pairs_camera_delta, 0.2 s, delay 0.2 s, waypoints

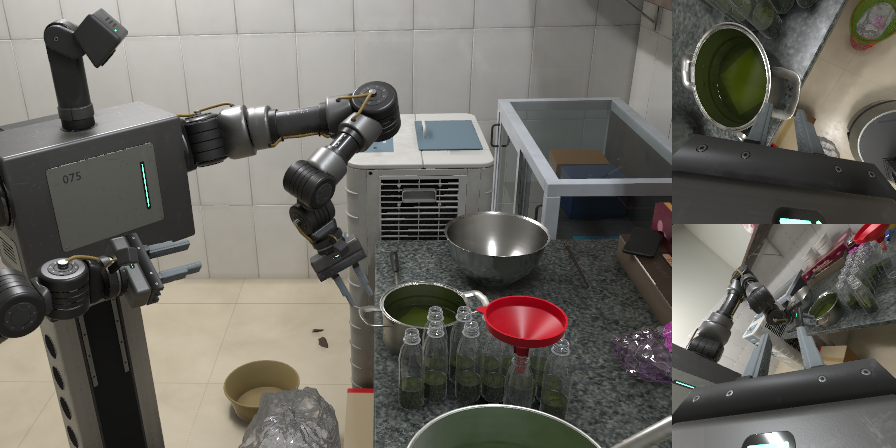R -251 56 1189, 77 -20 61, 51 77 -38, 36. L 50 153 1504, 48 85 22, -87 49 3, 32. Camera 1728, -3 -91 -42

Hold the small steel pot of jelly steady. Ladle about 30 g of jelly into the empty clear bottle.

R: position x=+53 y=+24 z=+57 rotation rx=+8.2 ry=+0.6 rz=+11.0 | L: position x=+23 y=-36 z=+64 rotation rx=-8.5 ry=+2.3 rz=+7.1
